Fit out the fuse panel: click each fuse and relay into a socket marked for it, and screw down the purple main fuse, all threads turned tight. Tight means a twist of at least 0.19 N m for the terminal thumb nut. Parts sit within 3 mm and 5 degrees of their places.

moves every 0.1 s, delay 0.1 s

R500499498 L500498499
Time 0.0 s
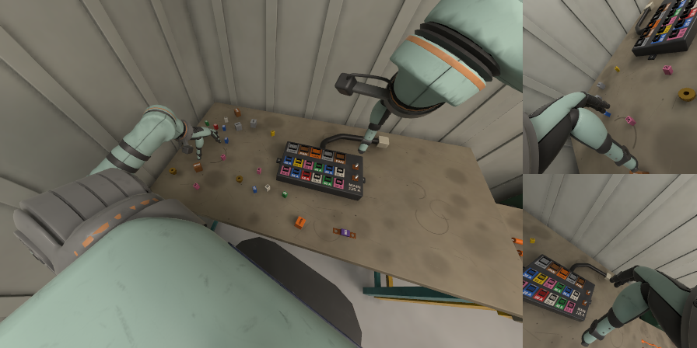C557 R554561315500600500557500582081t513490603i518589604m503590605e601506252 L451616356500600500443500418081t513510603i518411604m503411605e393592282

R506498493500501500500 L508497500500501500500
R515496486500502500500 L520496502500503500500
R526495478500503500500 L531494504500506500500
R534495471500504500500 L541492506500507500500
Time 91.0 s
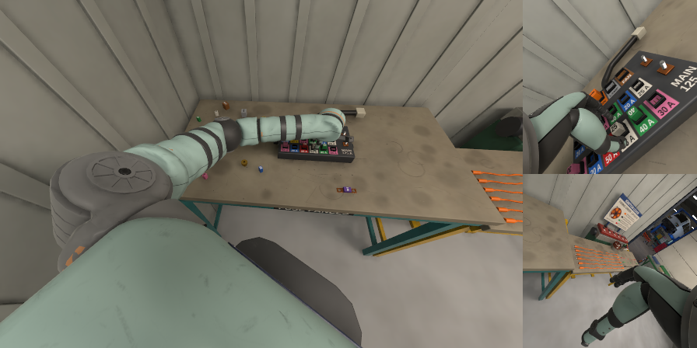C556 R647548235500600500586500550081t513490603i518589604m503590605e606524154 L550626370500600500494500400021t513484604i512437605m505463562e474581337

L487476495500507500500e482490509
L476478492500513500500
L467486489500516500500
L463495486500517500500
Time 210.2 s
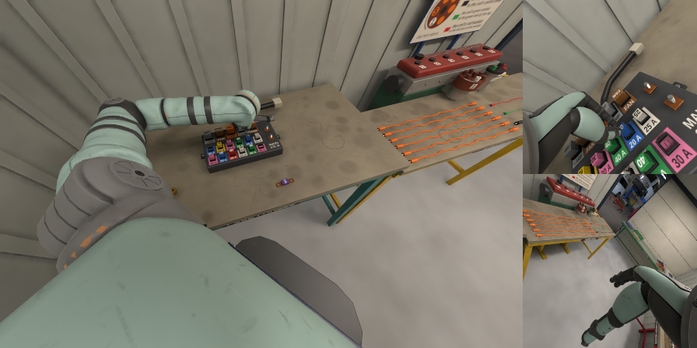C557 R646548234500600500586500550081t513490603i518589604m503590605e595506155 L483616375500600500527500404000t513467605i514457606m505464562e417565334

Lt501492497i502509497m500500499
Lt501495498i501506498m501500498
Lm501500497
hold
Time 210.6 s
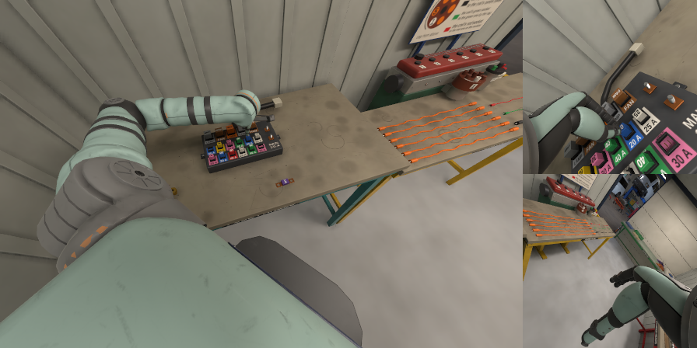C557 R646548234500600500586500550081t513490603i518589604m503590605e595506155 L483616375500600500527500404000t513467605i515458605m505464561e417565334

Lt500496499i500502500
L500500499i500501500
L500502499t501494498i501503499
L499504499
L499505500m500500499
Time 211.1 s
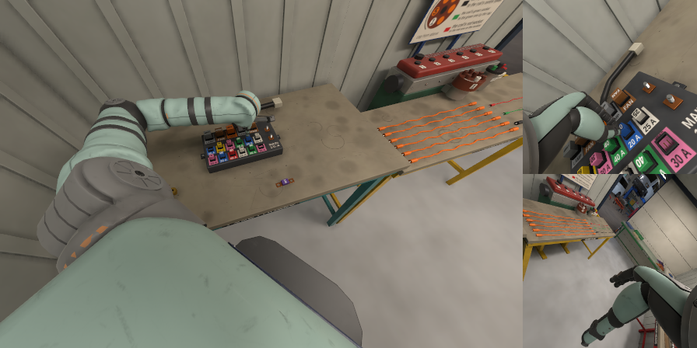C557 R646548234500600500586500550081t513490603i518589604m503590605e595506155 L484617375500600500527500404000t512466605i514457605m506464559e417566334

L499507500
L499511499t501491497i501508497
L499515498t502482492i503518491m500499499
L499518498t503473486i505527484m500500498
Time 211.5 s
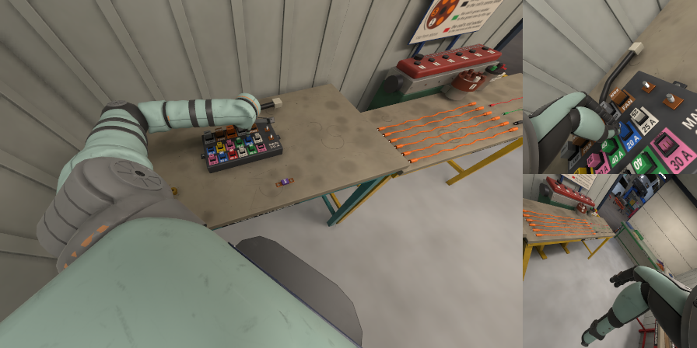C557 R647549234500600500586500550081t513490603i518589604m503590605e595506156 L484618376500600501527501404000t513465604i515457605m506464558e417567334

L499518498t504474487m500500497
L498516498i506528484
L498508500t507476489i505523487m500500497
L498501500t507481492i503516491m500499498
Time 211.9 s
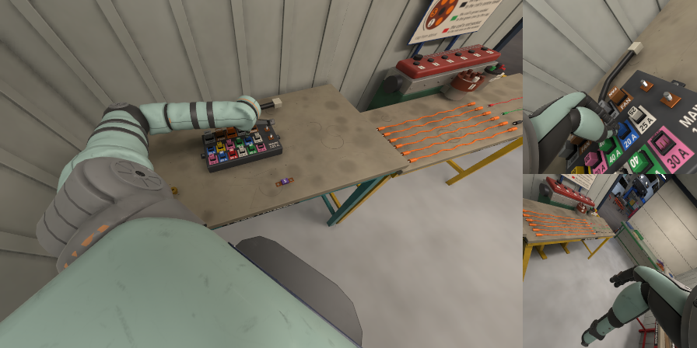C557 R646549235500600500586500550081t513490603i518589604m503590605e595506156 L484619376500600502527502404000t508463603i515463603m506463556e417568335

L498497503i501506496
Lt507484493
Lt508482492i502507495
Lt508481491i502508494
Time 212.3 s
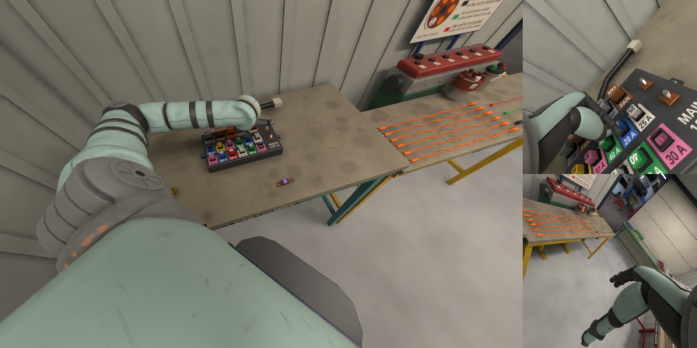C557 R646548234500600500586500550081t513490603i518589604m503590605e595506155 L484619374500600500527500404000t508460602i517473599m506462554e417567333

Lt508480490i502509494
Li502509494
Lt507484491i502506496m500499498
L498496503t506492496i501499500m500500498
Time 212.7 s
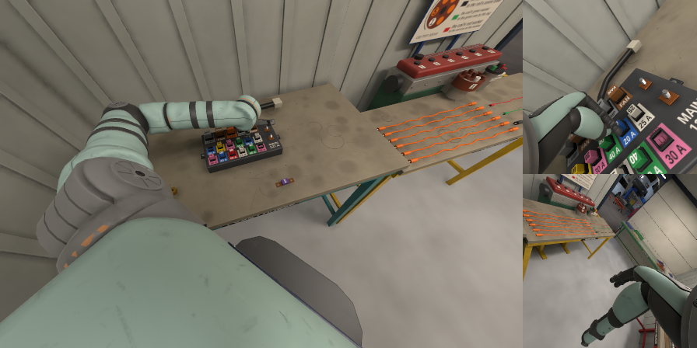C557 R646548234500600500586500550081t513490603i518589604m503590605e595506155 L484620374500600500527500404000t508459602i517473599m506462554e417567334

L498489503t505500499i499491504m500500498
L498484502t504503501i499489506m499500500
L499485500t504505502i500489505m500500502
L499488499t504504502i500491504m500501504
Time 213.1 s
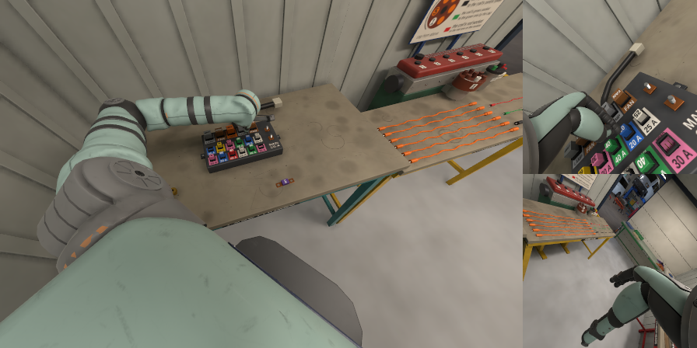C557 R647548234500600500586500550081t513490603i518589604m503590605e595506155 L483615375500600500527500404000t508458601i516468601m505462552e417565333

hold
L500497498t503504502m500501503
hold
Lt503504501i501493503
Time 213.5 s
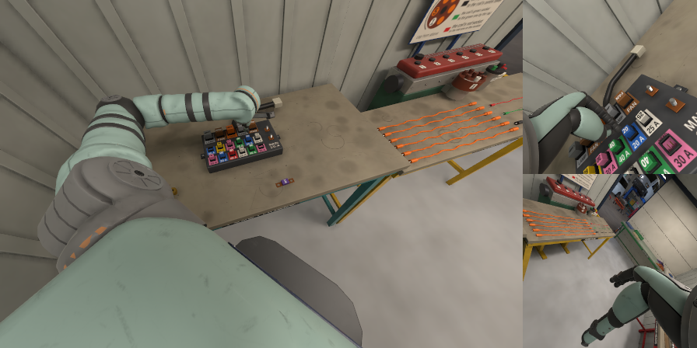C557 R646548234500600500586500550081t513490603i518589604m503590605e595506155 L483613375500600500527500404000t508459601i516467601m506463556e417564334

L499501500500499500500t503505501m500500501
L499506500500498500500t503511502i501488504m500500502
L500508499500497500500t502518503i500481505m500500505
L500504499t502520502i500478503m500500505
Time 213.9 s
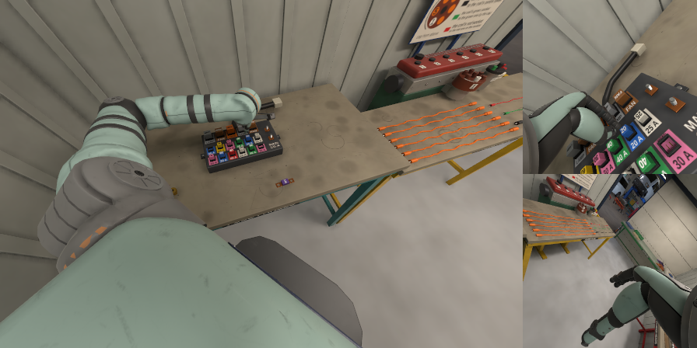C557 R646548234500600500586500550081t513490603i518589604m503590605e595506155 L483615375500600500529500404000t508464602i517460604m506463558e417565334

Li499485501
Lt501506500i498492499
Lt501502501i498497500
Lt501500501i498500500
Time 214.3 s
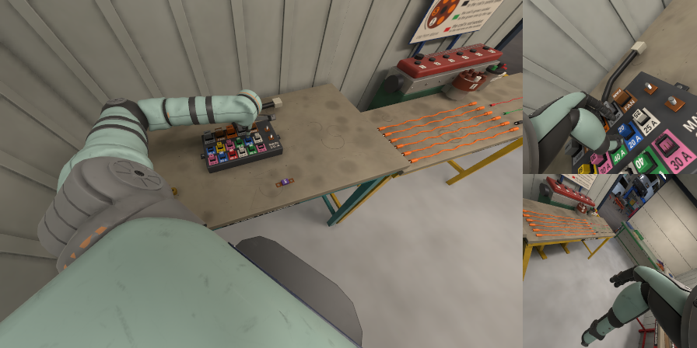C557 R646548234500600500586500550081t513490603i518589604m503590605e595506155 L484616375500600500530500405015t510480603i516441606m505463562e418566334

Li498501500
Lt501499500
Lt501499500
Lt502499500i499501499
hold
L499501500
L499508500
L499512500
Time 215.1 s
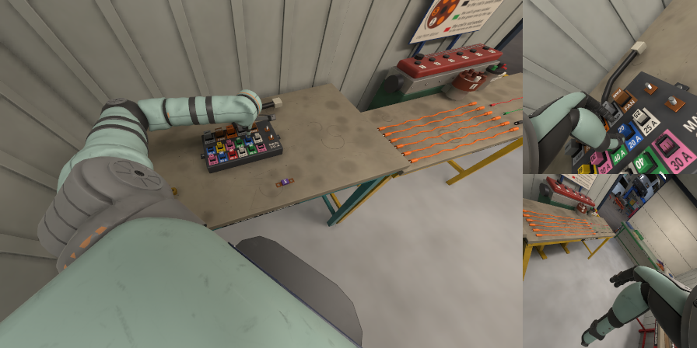C557 R646548234500600500586500550081t513490603i518589604m503590605e595506155 L484616375500600500530500405014t513479604i513443605m506463562e418566334

L499510499
L499507499
hold
hold
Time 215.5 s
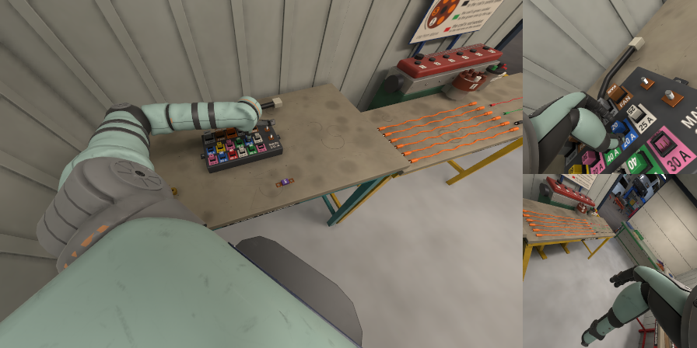C557 R646548234500600500586500550081t513490603i518589604m503590605e595506155 L483621375500600500530500405014t513479604i513443605m506463562e418568333

hold
Lt500496500i500503500
Li500504500
Lt500496500i500504500
Lt500496500i500504500
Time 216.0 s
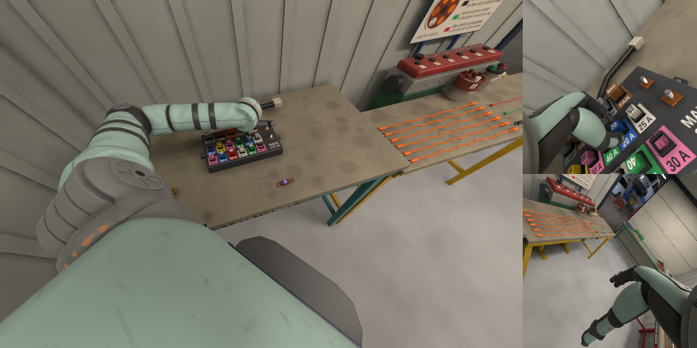C557 R646548234500600500586500550081t513490603i518589604m503590605e595506155 L483622375500600500530500405010t513477604i513445605m506463562e418569333

Li500504500
Lt500497500i501504500
Lt500496500i501505500
Li500499500
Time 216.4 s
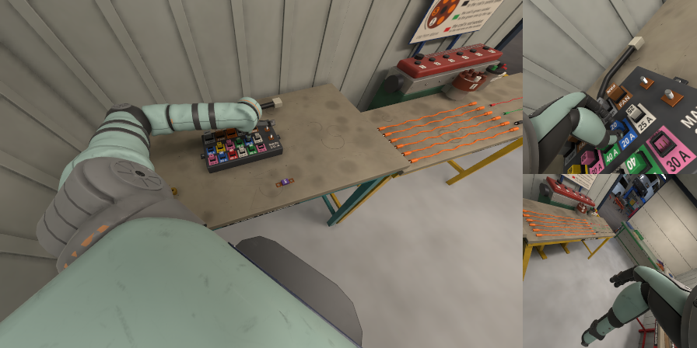C557 R646548234500600500586500550081t513490603i518589604m503590605e595506155 L483622375500600500530500405004t513473604i513449605m506463562e418569333

Lt500499500i500503499
Lt501491497i502511496m500500499
Lt501483493i503520492m500500497
Lt502479491i504522490
Lm500500497
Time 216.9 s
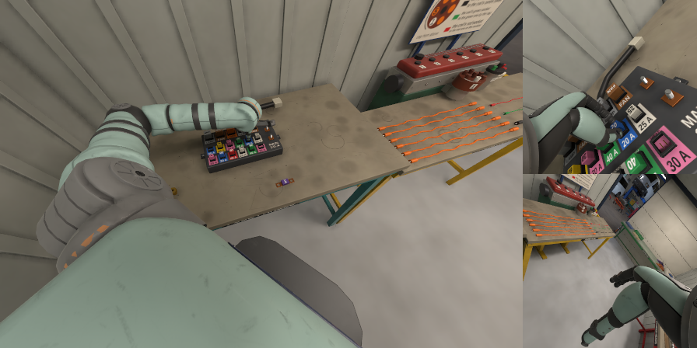C557 R646548234500600500586500550081t513490603i518589604m503590605e595506155 L483622375500600500530500405001t513471604i515451605m506463561e418569333

Li502522490m500500497
hold
Li504521490m500500497
L499499498
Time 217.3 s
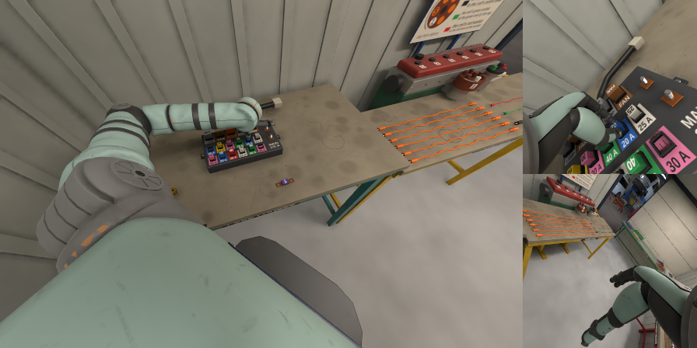C557 R646548234500600500586500550081t513490603i518589604m503590605e595506155 L483622375500600500530500405000t513470604i513451605m506463557e418569333

L499500497
L500501496m500500498
L501502495
L500503495
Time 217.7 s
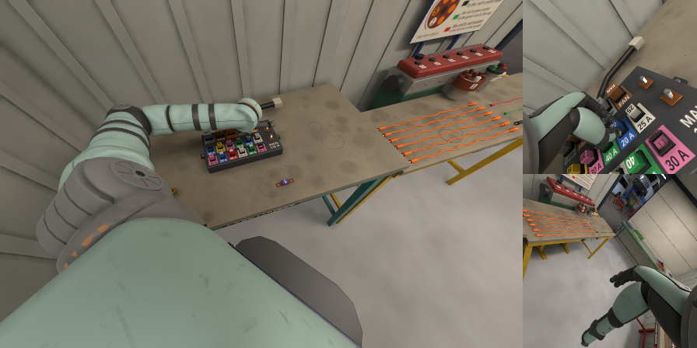C557 R646548234500600500586500550081t513490603i518589604m503590605e595506154 L484622374500600501530501405000t513469604i514450605m506463555e418569333

L500503496m500499498
L500502497
L500501498
L499500498
L499500498
hold
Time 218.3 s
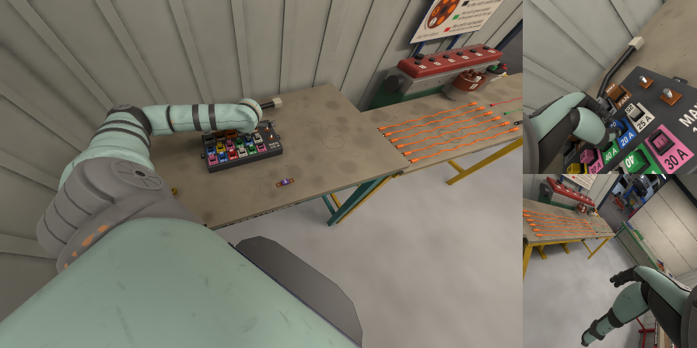C557 R646548234500600500586500550081t513490603i518589604m503590605e595506155 L484622374500600501530501405000t513469603i514450605m506462552e418569333

hold
Lt502489496i502514495
L500500498t500498499i500503499
L500499498t500501500i500499500
Lt500501500i500499500
Lt500502500i500499500
Lt500503500i500499500
Lt500507500i500495499m500501502
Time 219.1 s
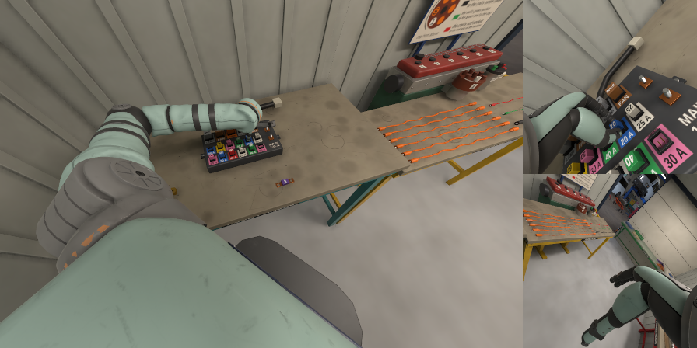C557 R646548234500600500586500550081t513490603i518589604m503590605e595506155 L484622374500600500530500405004t513471604i513447606m506462552e418569333

Li500494499m500501506
Lt500505501i499496500m500502506
Lt500503501i499499500m500501506
L499495499m500500505
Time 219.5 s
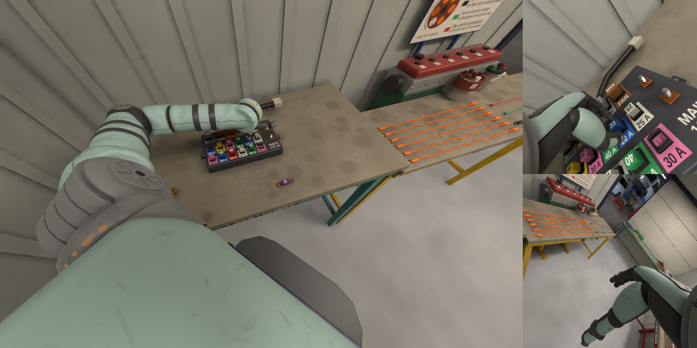C557 R646548234500600500586500550081t513490603i518589604m503590605e595506155 L484622374500600500530500405012t513477604i513442605m506464557e418569333

L499485499i500501500
L499475500
L499468500
L499470499
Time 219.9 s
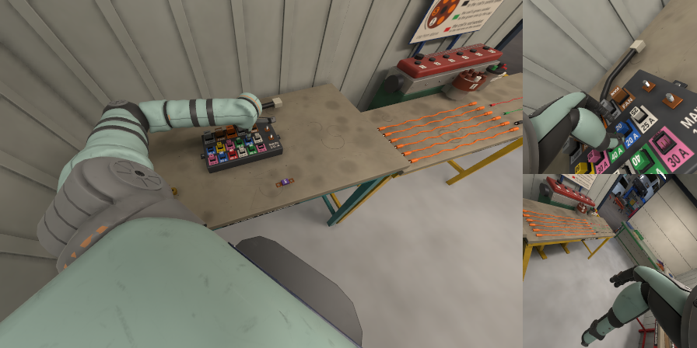C557 R646548234500600500586500550081t513490603i518589604m503590605e595506155 L484616374500600500530500405013t512479605i513442605m506464562e418566334

L500483499
hold
hold
hold
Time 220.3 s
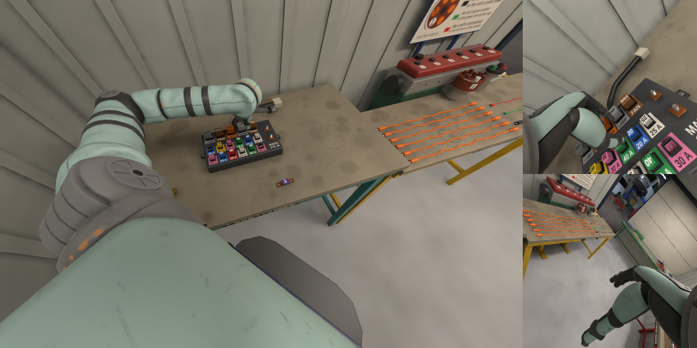C557 R646548234500600500586500550081t513490603i518589604m503590605e595506155 L484608374500600500530500405013t512479605i513442605m506464562e418561335

hold
Le500506499
Le500521495
Le503533492
Le507539489
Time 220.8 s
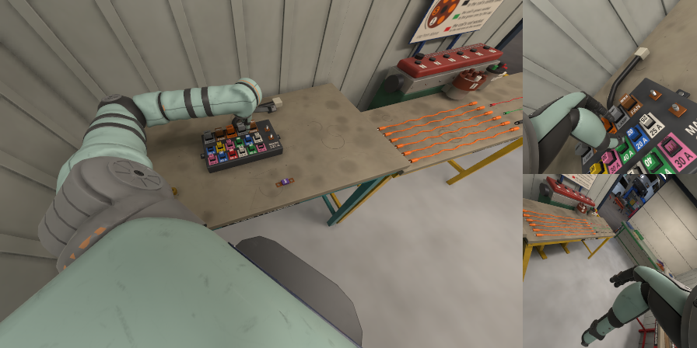C557 R646548234500600500586500550081t513490603i518589604m503590605e595506155 L484608374500600500530500405013t512479605i513442605m506464562e418565334

Le511543487
Le515543485
L499499499e517539485
Le511523491
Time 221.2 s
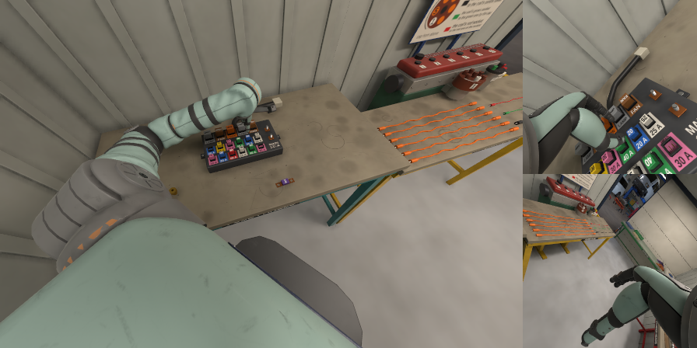C557 R646548234500600500586500550081t513490603i518589604m503590605e595506155 L484608374500600500530499405013t512479605i513442605m506464562e422584328

hold
hold
hold
hold
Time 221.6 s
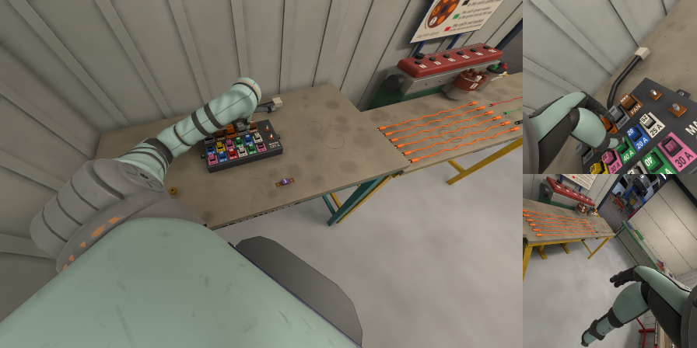C557 R646548234500600500586500550081t513490603i518589604m503590605e595506155 L484608374500600500530500405013t512479605i513442605m506464562e425589326

L492497494500507500500
L485495488500515499500
L482495486500517499500
L482495486500517500500
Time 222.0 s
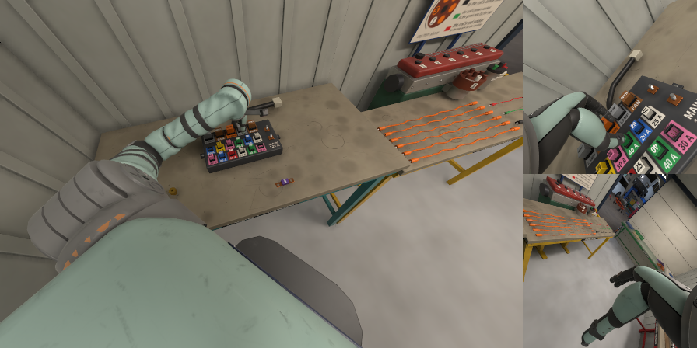C557 R646548234500600500586500550081t513490603i518589604m503590605e594506155 L479607371501600500516500401013t512479605i513442605m506464562e418588323

L483495487500517500500
L486495489500515500500
L492496493500509500500
hold
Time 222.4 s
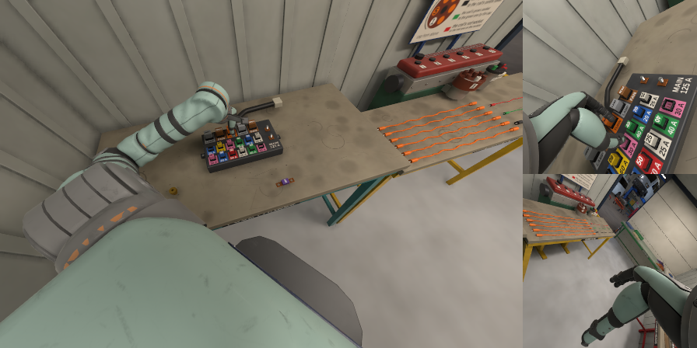C557 R646548234500600500586500550081t513490603i518589604m503590605e595506155 L473605366500600500493500400013t512479605i513442605m506464562e407586315

hold
L500499500
hold
hold
R499496499e497493501 L499496499e496489502
